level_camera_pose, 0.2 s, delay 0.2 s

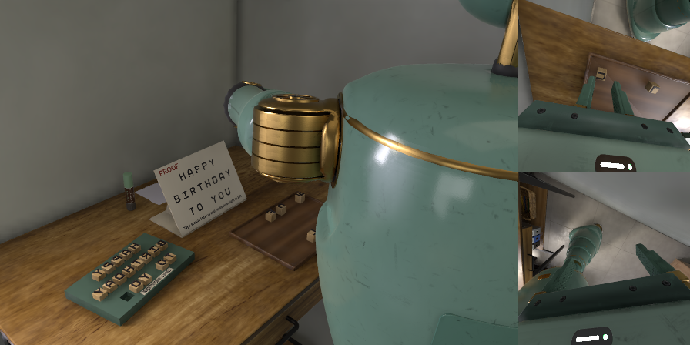R 620 327 744, 0 100 0, 100 0 -8, 110. L 227 575 985, -1 100 0, -61 -1 -79, 31. Base. Camera 643, 1 46 89, 100 -3 0
R655582436500600500600500492110 L557644496499600500439499421031 B500500500

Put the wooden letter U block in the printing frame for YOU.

L558647498500600500438500422031
